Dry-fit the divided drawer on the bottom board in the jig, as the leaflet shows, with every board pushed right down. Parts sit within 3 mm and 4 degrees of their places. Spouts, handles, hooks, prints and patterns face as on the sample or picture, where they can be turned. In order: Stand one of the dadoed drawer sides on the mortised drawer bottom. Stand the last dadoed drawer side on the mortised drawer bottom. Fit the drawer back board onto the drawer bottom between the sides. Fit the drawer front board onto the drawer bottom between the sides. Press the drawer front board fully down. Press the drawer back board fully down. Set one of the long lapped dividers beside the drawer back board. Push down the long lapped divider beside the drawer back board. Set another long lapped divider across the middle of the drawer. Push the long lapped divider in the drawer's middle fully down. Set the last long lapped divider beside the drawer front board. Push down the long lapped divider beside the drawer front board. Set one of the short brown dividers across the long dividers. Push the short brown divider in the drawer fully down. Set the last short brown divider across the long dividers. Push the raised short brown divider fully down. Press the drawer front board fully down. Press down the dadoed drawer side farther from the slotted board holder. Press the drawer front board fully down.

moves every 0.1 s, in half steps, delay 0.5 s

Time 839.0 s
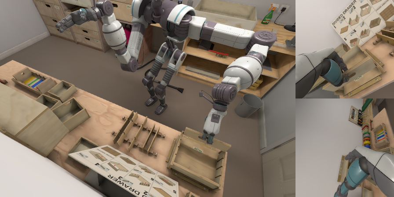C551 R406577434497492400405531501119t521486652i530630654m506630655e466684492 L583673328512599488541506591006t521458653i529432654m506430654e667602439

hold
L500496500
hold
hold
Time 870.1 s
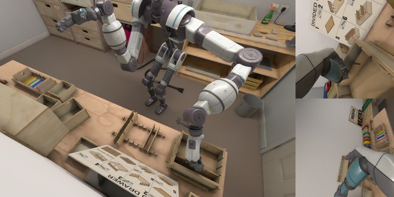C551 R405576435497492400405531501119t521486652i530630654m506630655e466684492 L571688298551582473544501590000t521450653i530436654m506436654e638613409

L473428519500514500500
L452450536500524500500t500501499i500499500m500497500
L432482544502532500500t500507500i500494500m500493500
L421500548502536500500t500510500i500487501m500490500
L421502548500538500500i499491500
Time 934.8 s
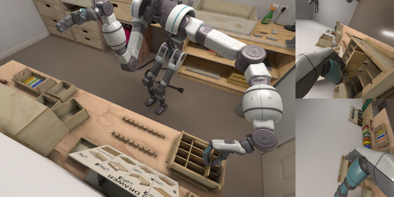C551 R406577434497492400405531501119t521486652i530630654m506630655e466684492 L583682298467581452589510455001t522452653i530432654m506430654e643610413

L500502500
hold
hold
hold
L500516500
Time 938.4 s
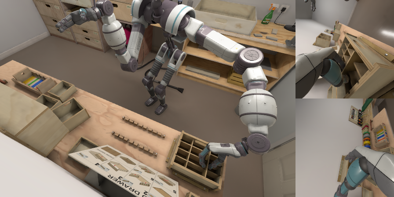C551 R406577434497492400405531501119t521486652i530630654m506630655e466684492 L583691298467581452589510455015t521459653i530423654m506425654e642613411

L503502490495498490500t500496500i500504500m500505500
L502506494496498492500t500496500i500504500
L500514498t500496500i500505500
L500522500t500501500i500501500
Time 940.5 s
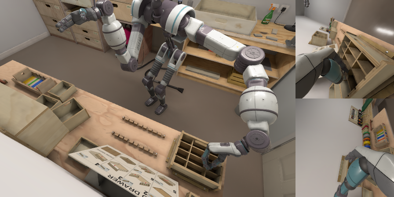C551 R406577434497492400405531501119t521486652i530630654m506630655e466684492 L584688296474582449590500455000t521449652i530434654m506438654e643612412

L486504535500462500500e528454536
L486502535500462500500e518450529
L486498535500464502500i500502499e511448523
L486500531500470502500e503456514
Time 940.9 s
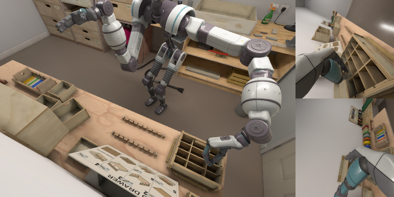C551 R406576434497492400405531501119t521486652i530630654m506630655e466684492 L583679299483582445595499469000t521449652i530434654m506437654e650603418

L489498521500478500500e498460508
L493502518500480500500e490458501
L495500516500480500500e484448499
L497500514500484500500e474440493
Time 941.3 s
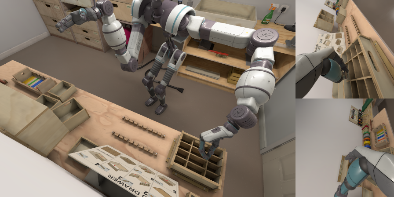C551 R406576434497492400405531501119t521486652i530630654m506630655e466684492 L580679307500582443600499498000t521448653i530433655m506437654e656592426

L495498510500488500500e467438488
L491502514502492502500e478462493
L491504514502492502500e502498504
L497500510500488500500
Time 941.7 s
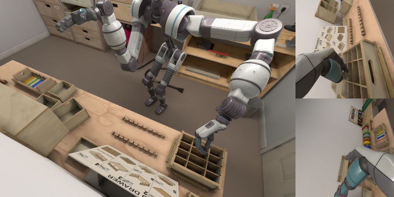C551 R406577434497492400405531501119t521486652i530630654m506630655e466684492 L578679312511582443598499517000t521448653i530433654m506437654e655582428

L498500508500488500500
L496496508498488500500
L489500517500480500500e525542511
L487500527500468500500e522540509
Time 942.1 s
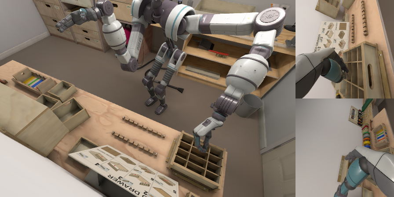C551 R405577434496492400405531501119t521486652i530630654m506630655e466684492 L577679316516582445596499527000t521448653i530433654m506437654e650570426

L484498531500462500500
L482498533498462500500
L484498533498462498500
L484500533500460498500
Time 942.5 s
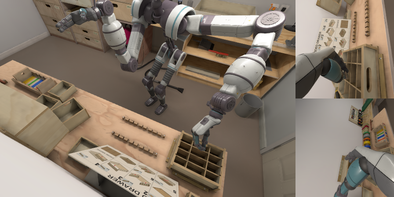C551 R406576434497492400405531501119t521486652i530630654m506630655e466684492 L576679318520582446594500535000t521448653i530433654m506437654e654576429

L484500533500460500500
L486502533500462500500
L486502531502464498500
L486502529502466498500
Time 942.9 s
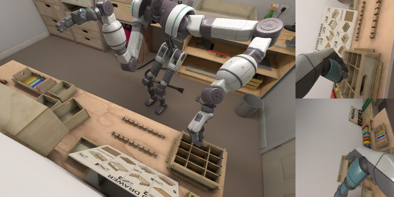C551 R406577434497492400405531501119t521486652i530630654m506630655e466684492 L574678325533582453582500557000t521448653i530433654m506437654e657584430

L491514522500474498500
L495528514500484498500
L498530506
L500526502
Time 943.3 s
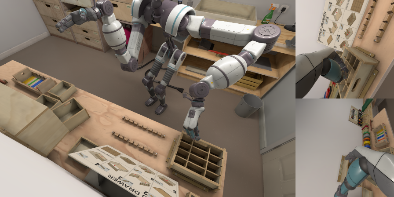C551 R406577434497492400405531501119t521486652i530630654m506630655e466684492 L571678332544582464562501579000t521448653i530433654m506437654e655590426

L502522500
L502522500
L504528500t501498499
L506534498
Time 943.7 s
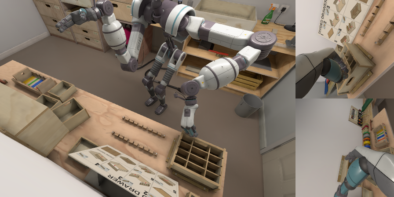C551 R405577434497492400405531501119t521486652i530630654m506630655e466684492 L570681337551582474545501589000t521448653i530433654m506437654e652596421

L506536498
hold
Lt501497499i501499501
hold
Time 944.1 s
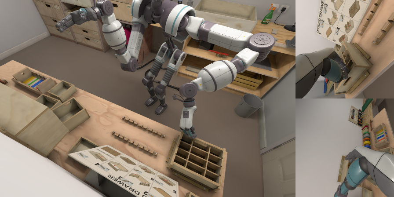C551 R405576435497492400405531501119t521486652i530630654m506630655e466684492 L569684337551582473545501589000t521449653i530434654m506437654e651598420

Li501498501
Lt501497499
hold
hold
L508516500t501499499i501497501m500499500
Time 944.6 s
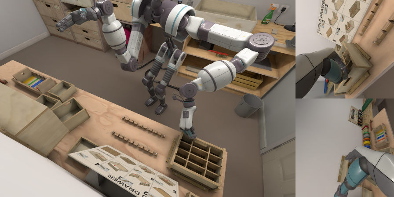C551 R405576435497492400405531501119t521486652i530630654m506630655e466685492 L569685337551582472545502589000t521450653i529436653m506437654e651598420

L510498497506502498500t500505500i501491502m500493501
L515480485504512498500t500514500i501485501m500486500
L517466475502524498500t500517501i500485501m500483500
L518464471500530500500t500512500i500489500
L520474469500532500500i500495500e522466531
L520482467500534500500
L520484465502532502500
L522482465502532502500t501499501i500501500
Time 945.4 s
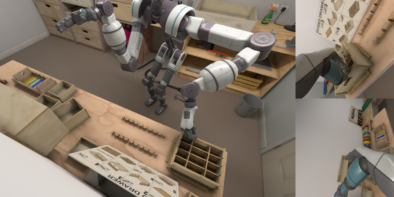C551 R406577434497492400405531501119t521486652i530630654m506630655e466684492 L571683336550582472548500588006t521455653i530427655m506430654e652596422

L522482465500534502500
L522480467500534500500
L522482467500532500500
L520486469500528502500
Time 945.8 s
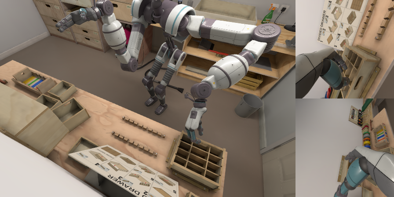C551 R406576435497492400405531501119t521486652i530630654m506630655e466684492 L574677329543581461567499574029t521467653i530417655m506418654e656588428

L517488473500526502500e480452497
L513488475500524500500e480464493
L511488479500520500500e490484495
L513490481500516500500e502506500
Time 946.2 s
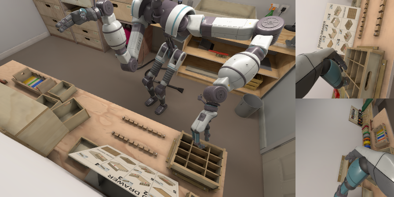C551 R406576434497492400405531501119t521486652i530630654m506630655e466684492 L578673321532582452583499555028t522466654i530418655m506418654e658580432

L513490481500516500500e516532505
L511492481500518500500e524554505
L511488479500522502500e522558503
L513488475500524500500e514558497
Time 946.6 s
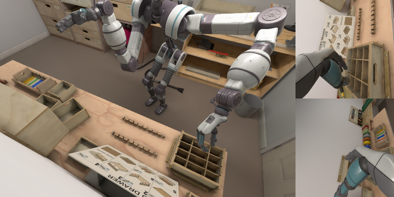C551 R406577434497492400405531501119t521486652i530630654m506630655e466684492 L581670314522582447593499537028t522466654i530418655m506418654e654571431

L514486471500526500500e507556490
L516486469500528500500
L513488473500526500500
L511490481500518500500
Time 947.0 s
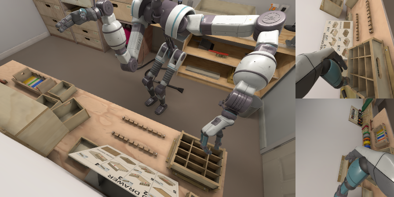C551 R406576434497492400405531501119t521486652i530630654m506630655e466684492 L584667310515582444597499525028t522466654i530418655m506418654e657577432

L507494490500510498500
hold
hold
hold
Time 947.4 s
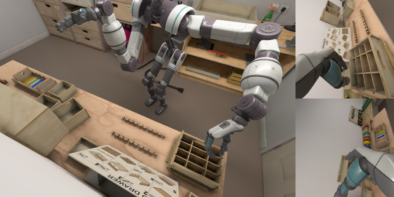C551 R406577434497492400405531501119t521486652i530630654m506630655e466684492 L587664304503582442600500506028t522466654i530418655m506418654e659590430

L500500498
hold
Lt500499500
L504504498500502500500t500495500i500504500m500504500
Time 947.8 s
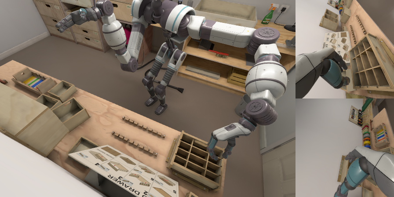C551 R406577434497492400405531501119t521486652i530630654m506630655e466684492 L588663301498582442600500496028t522466654i530418655m506418654e658593428

L510510497500508500500t500494500i500505500m500505500
L519518491500514500500t500494500i500505500m500505500
L525526487500518500500t500495500i500505500m500505500
L529532483500522500500t500495500i500505500m500505500
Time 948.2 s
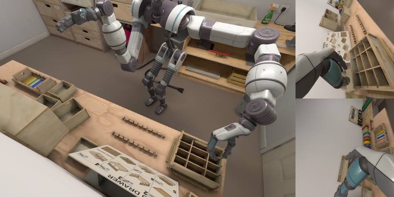C551 R406577434497492400405531501119t521486652i530630654m506630655e466684492 L588663301498582442600499497028t522466654i530418655m506418654e658593428

L533538482500526500500t499495500i500505500m500505500
L535538482500528500500t499495500i500505500m500505500
L535538482502528500500t500495500i500506500m500505500
L531536484502526500500t500494500i500506500m500505500
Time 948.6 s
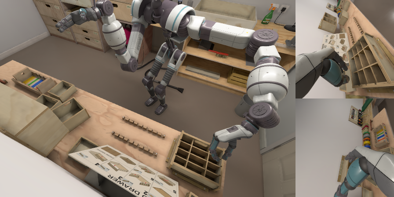C551 R406577434497492400405531501119t521486652i530630654m506630655e466684492 L591665300494582443599499489016t522460654i530423655m506423654e657595427

L527536485500522500500i500506500m500505500
L519534491500514498500t500496499i499503499m500502500
L508530494500506498500t501492497i499506498m500503499
L502526498t501490497i499507498m500503499
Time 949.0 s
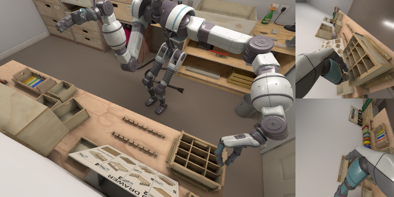C551 R406577434497492400405531501119t521486652i530630654m506630655e466684492 L597673296482581445595500469004t521454654i530429655m506429655e652602421

L500524500t501495499i500505499m500501500
L500524498t501498499i500503499
L500524496t501498499
L500528494
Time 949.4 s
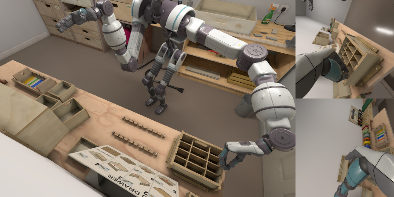C551 R406577434497492400405531501119t521486652i530630654m506630655e466684492 L602681293474582448590501456000t521449654i530434655m506434655e645609414

L500536492
L501538490t501496499
hold
Li501500500
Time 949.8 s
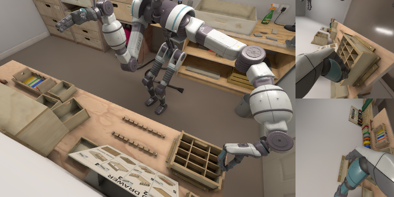C551 R406576435497492400405531501119t521486652i530630654m506630655e466684492 L602685293474581448590501456000t521449653i530435655m506436654e643611412

hold
Lt501496498i501499500
hold
hold
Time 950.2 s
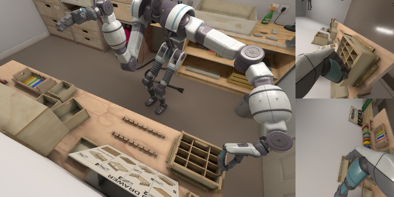C551 R405576436497492400405531501119t521486652i530630654m506630655e466684492 L602685294473581448590501456000t520451654i529437654m506436654e642612412

hold
L501524490
L501510490
L499492490i501499501
L498476492t500497499
L498468498
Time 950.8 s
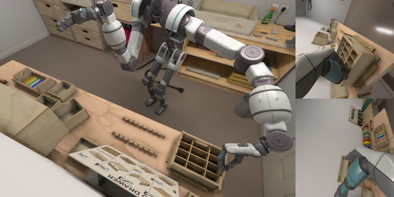C551 R405576436497492400405531501119t521486652i530630654m506630655e466685492 L602685294473581448590501456000t520451653i529437654m506436654e642612412

L500468502
hold
L502496500t501497499i500502499
hold
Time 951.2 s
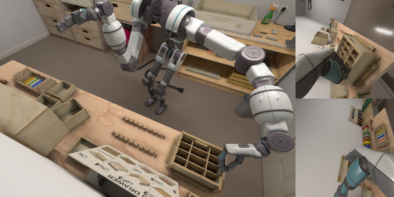C551 R406577434497492400405531501119t521486652i530630654m506630655e466684492 L602684292474582448590501456000t520450652i530435655m506436654e643611412

hold
Lt501497500
hold
L498500500t501498500
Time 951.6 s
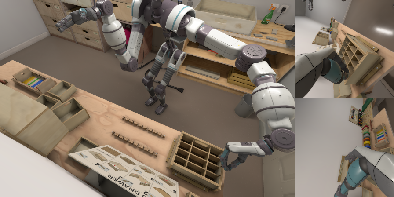C551 R406576435497492400405531501119t521486652i530630654m506630655e466684492 L602679293475582448590500456000t520449652i531435655m506435654e644610413

L496500504500494500500t500508501i500492501m500491501
L492500508502486500500t500525502i500472503m499473502
L487500513502478498500t500539501i500464501m500468501
L483498517502472498500t500533499i499476499m500478499
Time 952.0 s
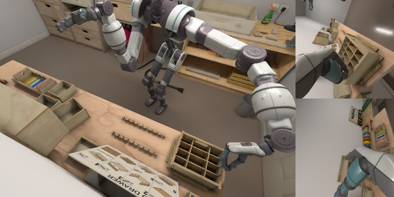C551 R406577434497492400405531501119t521486652i530630654m506630655e466684492 L602679292475582448590500456000t520449653i531435655m506435654e644610413

L481498521502466498500t501518498i499485497m500484498
L479500523502464500500m500491499
L479500523504464500500
L479500521504464498500t500499500i500499500e523476527
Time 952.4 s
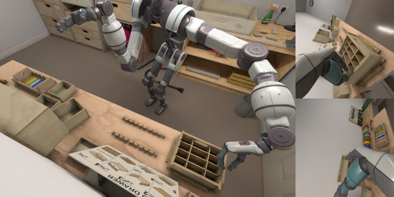C551 R406577434497492400405531501119t521486652i530630654m506630655e466684492 L601679293479582447593500463027t520464655i531417657m505417656e646608415

L479500521502464498500t500499500e517474521
L479500521502464500500e509460517
L481500521502464500500e503456512
L479498519502466498500e496458504
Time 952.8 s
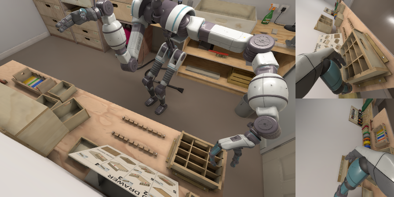C551 R406577434497492400405531501119t521486652i530630654m506630655e466684492 L597679298494583445599499488073t521489653i530396655m506396655e653600422

L479498517502470498500e492458502
L483500515502472500500e490466497
L483502515502472500500e488470495
L483500513502472500500e490478495
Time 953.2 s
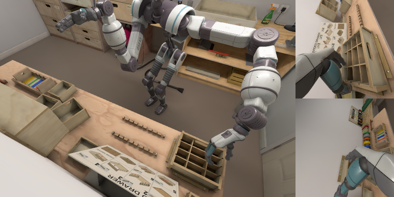C551 R406576434497492400405531501119t521486652i530630654m506630655e466684492 L594679302510585448599498516072t521488653i530395655m506396655e657593427

L483500513502472500500e496494498
L483500515504470500500e500508498
L481498515504466498500e500520494
L481498515502464498500
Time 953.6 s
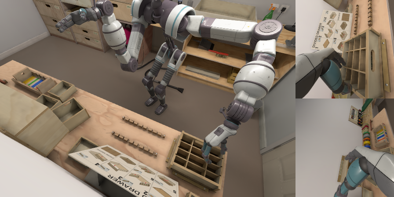C551 R405577434497492400405531501119t521486652i530630654m506630655e466684492 L590679306522585453593497537072t521488653i530395655m506396655e655584427

L479500517502464498500
L479500517502464498500
L479498517502462498500
L479502517502464498500
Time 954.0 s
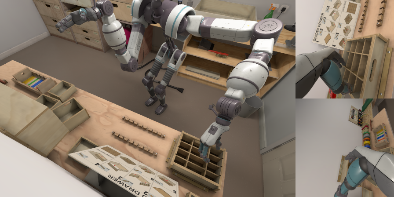C551 R406577434497492400405531501119t521486652i530630654m506630655e466684492 L587679310532586461582495557072t521488653i530395655m506396655e654583426

L481506515502468496500
L487516511502476498500
L492530506502486498500
L498528504502494498500
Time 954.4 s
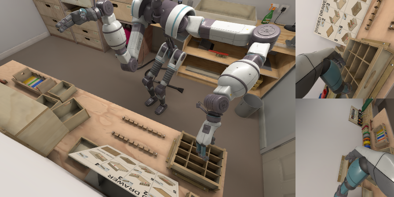C551 R406577434497492400405531501119t521486652i530630654m506630655e466684492 L583679314542587473564493577072t521488653i530395655m506396655e653588424

hold
hold
hold
L500500500
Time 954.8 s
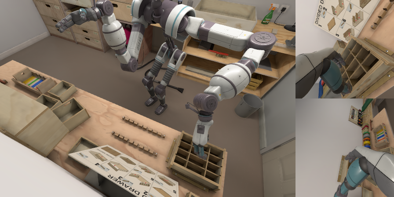C551 R405577434497492400405531501119t521486652i530630654m506630655e466684492 L580681317547586484546492589072t521488653i530395655m506396655e650596420

L500504498
L496512498
L494518500
L496522500502502498500
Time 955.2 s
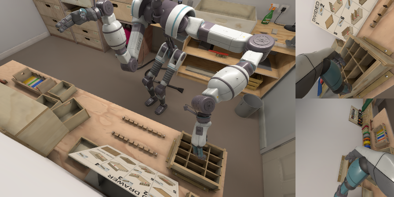C551 R406577434497492400405531501119t521486652i530630654m506630655e466684492 L579684317548586485544491589072t521488653i530395655m506396655e649598418

L500522500
L500522500500500500500i500501500
L500528500
L502534500t502498501i501501500
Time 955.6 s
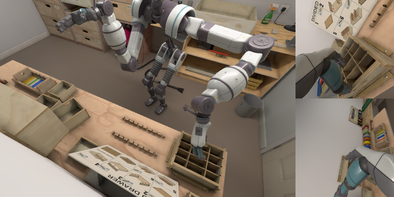C551 R406577434497492400405531501119t521486652i530630654m506630655e466684492 L579685317548586485544491589072t521488653i530395655m506396655e649599418

L504538500t504497501
Lt506497502
L506538498t507496501
Lt508496501i504501501
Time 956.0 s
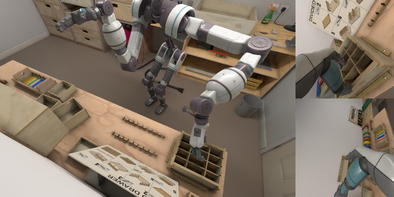C551 R405576435497492400405531501119t521486652i530630654m506630655e466684492 L578688317549586485545491589074t519490653i529395654m506396655e648601417

Lt509495501i504500501
Lt510495501
Lt510494501i505500501
Lt511494501
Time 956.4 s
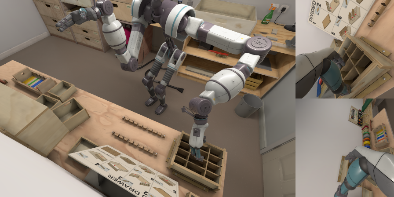C551 R405576435497492400405531501119t521486652i530630654m506630655e466684492 L578688317549586484544491589074t517491653i527396654m506396655e648601417

L506538500i506500501
L506534500t511493501
L504518500t511493501
L504496498504504500500t511493500
L504464496502508500500
L502438496500514502500
L506442492498522502500t499498500i498501500
